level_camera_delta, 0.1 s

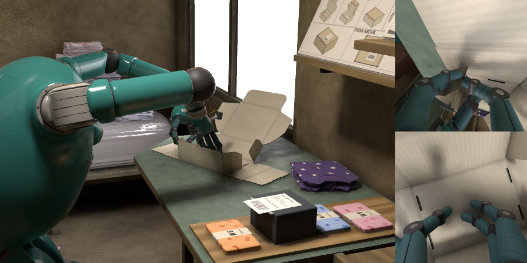R 46 550 1648, 29 95 13, 51 -4 -86, 24, tips 0 -26 144, 12 25 147, -12 6 141. L -47 534 1711, 5 77 -63, 81 33 48, 7, tips 0 7 139, 12 -5 141, -12 -29 147. Base. Camera 571, 0 27 96, 100 0 0

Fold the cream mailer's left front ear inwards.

R496512497498500501517t500490503i500500500m500515505 L497487542509496484493t500486493i500509497m500531490 B500500500
